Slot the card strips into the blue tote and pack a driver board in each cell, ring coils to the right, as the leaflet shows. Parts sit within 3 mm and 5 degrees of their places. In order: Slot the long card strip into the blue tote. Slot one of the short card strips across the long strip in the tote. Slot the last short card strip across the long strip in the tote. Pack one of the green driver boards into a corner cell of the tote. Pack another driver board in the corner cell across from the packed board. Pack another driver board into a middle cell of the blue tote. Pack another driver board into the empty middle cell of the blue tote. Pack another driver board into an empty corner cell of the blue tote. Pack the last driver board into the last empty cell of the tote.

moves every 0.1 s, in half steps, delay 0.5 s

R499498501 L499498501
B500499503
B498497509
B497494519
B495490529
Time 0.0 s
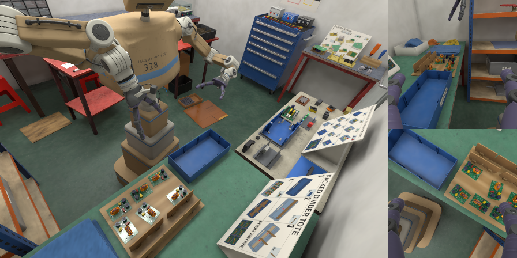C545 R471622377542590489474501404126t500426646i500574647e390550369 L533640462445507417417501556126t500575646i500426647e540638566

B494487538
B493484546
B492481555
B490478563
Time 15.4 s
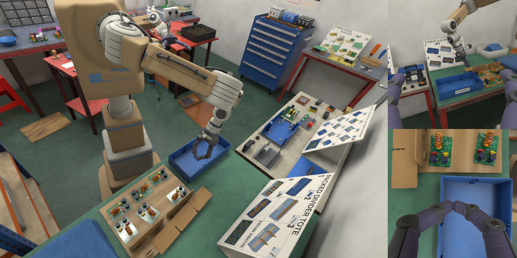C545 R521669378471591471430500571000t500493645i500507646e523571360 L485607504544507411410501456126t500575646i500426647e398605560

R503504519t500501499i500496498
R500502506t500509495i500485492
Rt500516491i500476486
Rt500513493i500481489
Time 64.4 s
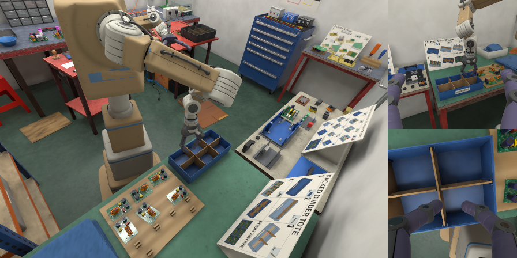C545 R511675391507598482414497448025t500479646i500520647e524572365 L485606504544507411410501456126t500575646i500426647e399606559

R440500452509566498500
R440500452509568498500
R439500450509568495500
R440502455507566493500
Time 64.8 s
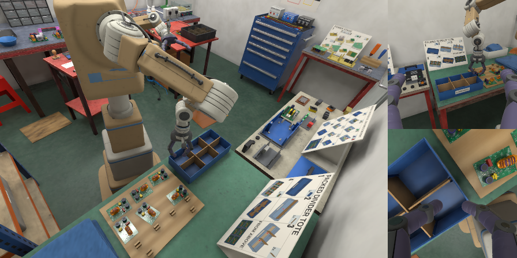C545 R499676381499599488400498494026t500479646i500521647e518574351 L485606504544507411410501456126t500575646i500426647e399606559

R444506456506562495500
R462516470504548496500
R482522484504532496500
R493516495503516497500
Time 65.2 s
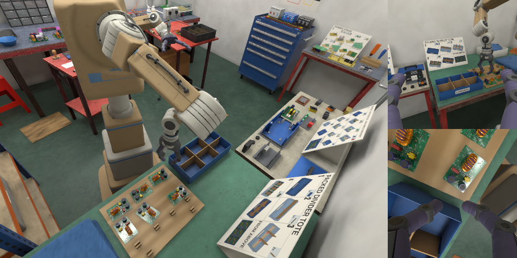C545 R487676372496600494409499541026t500479646i500521647e507573334 L485606504544507411410501456126t500575646i500426647e399606559

R496506498
R497500500
hold
R497500500
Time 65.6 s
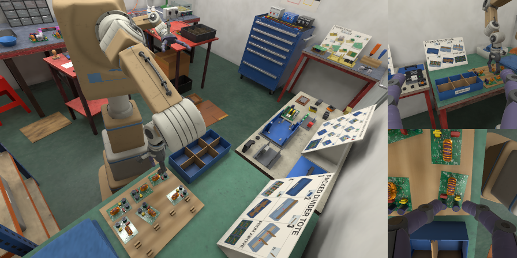C545 R476678363499600499434500575026t500479646i500521647e496571323 L485606504544507411410501456126t500575646i500426647e399606559

R499512499500502500500
R499524496
R499532496500502500500
R497534497
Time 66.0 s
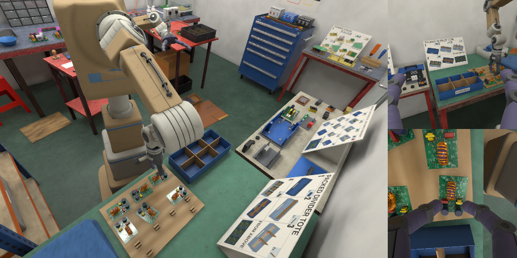C545 R476681363500600500439500580026t500479646i500521647e495572323 L485606504544507411410501456126t500575646i500426647e399606559

R497530500
R497524500
R497512500
hold
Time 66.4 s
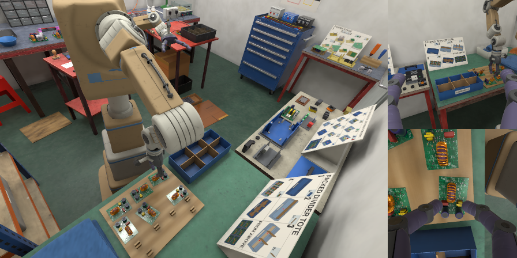C545 R476683362500600500440500580026t500479646i500521647e496573324 L485606504544507411410501456126t500575646i500426647e399606559

hold
Rt500504501i500495500
hold
Rt500504500i500495500
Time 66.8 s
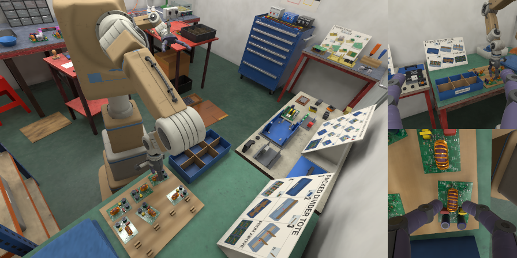C545 R476690362499600500440500580026t500479646i500521647e498578327 L485606504544507411410501456126t500575646i500426647e399606559

Rt500506500i500495500
Rt500506500i500495500
Rt500505500i500495500
Rt500503498i500495498
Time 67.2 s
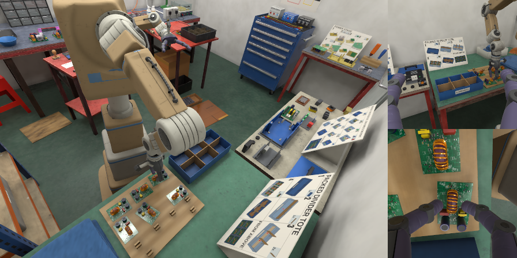C545 R476691362500600500440500580022t500480646i500519647e498579327 L485606504544507411410501456126t500575646i500426647e399606559

Rt500508496i500486494
Rt500514493i500479489
Rt500515493i500478489
Rt500515493
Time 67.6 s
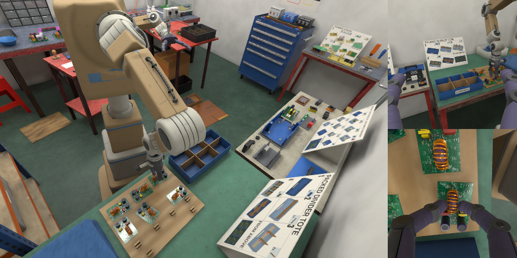C545 R476691362500600500440500580013t500485647i500515647e498579327 L485606504544507411410501456126t500575646i500426647e399606559

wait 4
R499498499
hold
hold
hold
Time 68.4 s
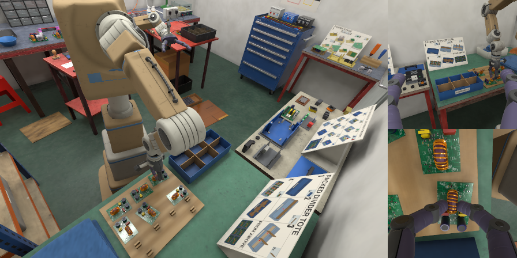C545 R476691362499600500440500580010t500486646i500513646e498579327 L485606504544507411410501456126t500575646i500426647e399606559

R497480500
R497460500
R497442500
R499430499
R503426503
R512430510
R537450529499498501500
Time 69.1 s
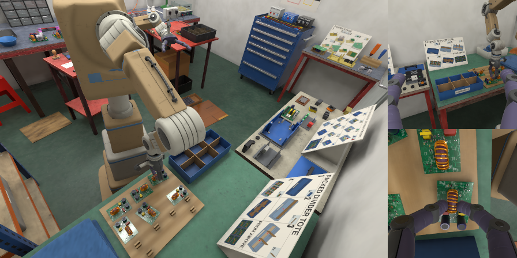C545 R476689362499600500440500580010t500486646i500513646e497578326 L485606504544507411410501456126t500575646i500426647e399606559

R563472543497496503500
R585488552496496504500
R591494555494496505500
R594498558494496505500
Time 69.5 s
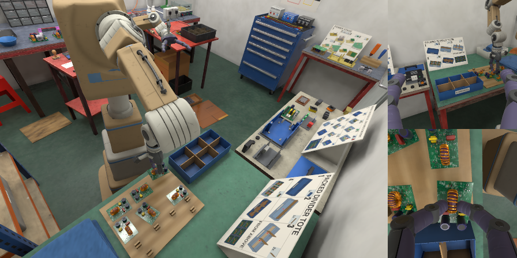C545 R476675362500600500440500580010t500486646i500513646e493568320 L485606504544507411410501456126t500575646i500426647e399606559

R591498558494496503500
R589498559496494504500
R591498561496494504500
R592498562496494504500
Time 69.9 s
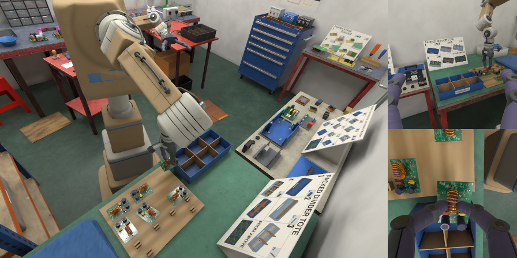C545 R490670371498600499438499579010t500486646i500513646e500568325 L485606504544507411410501456126t500575646i500426647e399606559

R591496561494494503500
R592496559494496503500e541498592
R591498558497496503500
R589498559497494503500
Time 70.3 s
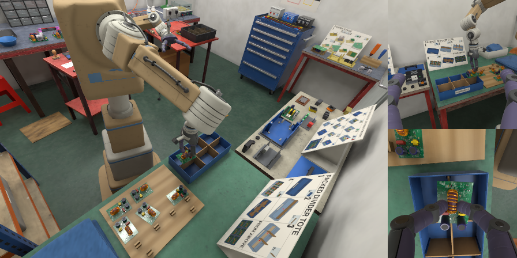C545 R509670382494600496436499577010t500486646i500513646e512571339 L485606504544507411410501456126t500575646i500426647e399606559

R587496556496494501500
R578496550496496501500
R565498541497496500500
R548502529
